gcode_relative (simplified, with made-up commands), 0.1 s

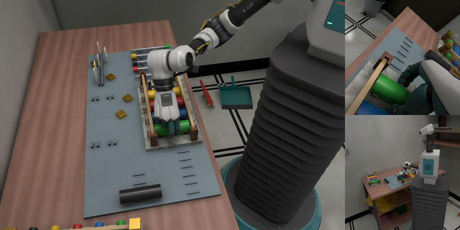R 400 -316 881, -5 -5 -100, 65 76 -7, 42, tips 14 18 125, 24 75 126, 6 75 125, -10 42 56, -22 42 51. Base. Camera 884 99 1621, -52 -44 -73, -64 77 -1

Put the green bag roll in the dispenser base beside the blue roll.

G91 G1 X0.0 Y0.0 Z0.0 A0.0 B0.0 C0.0 S45.2
M100 (ring) 0.0 -1.5 1.5
M100 (little) -0.1 -1.6 1.2
